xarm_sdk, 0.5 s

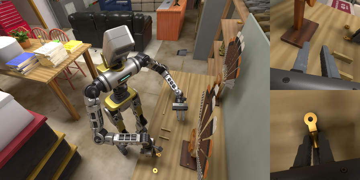R 459 -108 24, 22 14 -97, 55 -84 0, 14. L 464 186 133, 62 -70 -34, -75 -66 0, 22. Base. Camera 686 -357 1015, -57 42 -71, 67 73 -10
right.set_servo_cartesian([459.2, -108.3, 24.3, 179.9, -15.0, 33.4])
right.set_gripper_position(111)
left.set_servo_cartesian([464.0, 185.6, 133.4, -179.9, -70.0, -48.4])
left.set_gripper_position(167)
base.move(0.0, 0.0, 0.0)

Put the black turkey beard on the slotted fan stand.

right.set_servo_cartesian([465.7, -101.6, 59.6, 178.8, -26.2, 38.4])
right.set_gripper_position(0)
left.set_servo_cartesian([463.9, 185.5, 133.4, -180.0, -70.0, -48.3])
base.move(0.1, -0.1, 0.0)
